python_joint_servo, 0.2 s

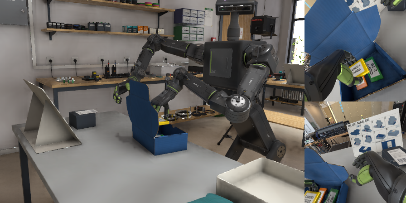R joints 116 51 -148 106 135 13 32, 552 -180 960, 17 77 -61, 98 -20 2, 30, tips 15 24 124, 21 70 125, 4 69 125, -13 70 121, -27 72 109. L joints 50 20 -61 112 22 -98 63, 470 29 894, 0 -1 -100, -100 4 0, 49, tips 15 -11 124, 21 -75 125, 4 -76 125, -13 -76 121, -27 -89 109. Torso joints 417. Base. Camera 1013 1016 1202, -45 -87 -20, -89 46 1
right.servo_j([2.017, 0.898, -2.575, 1.844, 2.355, 0.229, 0.555])
right.gripper.move(0.030)
right.move_thumb(0.015, 0.024, 0.124)
right.move_index(0.021, 0.070, 0.125)
right.move_middle(0.004, 0.069, 0.125)
right.move_ring(-0.013, 0.070, 0.121)
right.move_little(-0.027, 0.072, 0.109)
left.servo_j([0.866, 0.347, -1.065, 1.950, 0.378, -1.715, 1.106])
left.gripper.move(0.049)
left.move_thumb(0.015, -0.011, 0.124)
left.move_index(0.021, -0.075, 0.125)
left.move_middle(0.004, -0.076, 0.125)
left.move_ring(-0.013, -0.076, 0.121)
left.move_little(-0.027, -0.089, 0.109)
torso.move(0.417)
base.move(0.000, 0.000, 0.000)

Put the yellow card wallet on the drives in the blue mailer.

right.servo_j([2.014, 0.898, -2.546, 1.811, 2.339, 0.137, 0.575])
right.move_ring(-0.013, 0.069, 0.121)
left.servo_j([0.838, 0.351, -1.082, 1.928, 0.350, -1.672, 1.108])
left.gripper.move(0.034)
left.move_thumb(0.015, -0.042, 0.118)
left.move_index(0.020, -0.059, 0.122)
left.move_middle(0.004, -0.066, 0.123)
left.move_ring(-0.013, -0.072, 0.121)
left.move_little(-0.027, -0.089, 0.110)
